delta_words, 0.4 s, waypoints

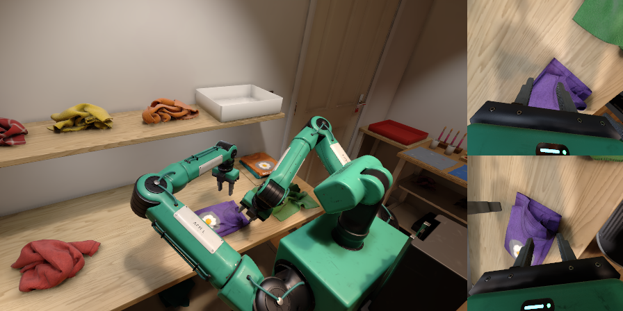R 93 669 683, -30 87 40, 81 45 -37, 45. L 7 664 822, 4 100 5, 85 -1 -52, 45. Base. Camera 757, 3 51 86, 100 -7 0

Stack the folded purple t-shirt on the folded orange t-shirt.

R left 14 down 5 tipnear 5 cw 14 tipright 2 L left 6 down 7 near 7 tipnear 4 cw 14 tipright 8 open 5 B500500500
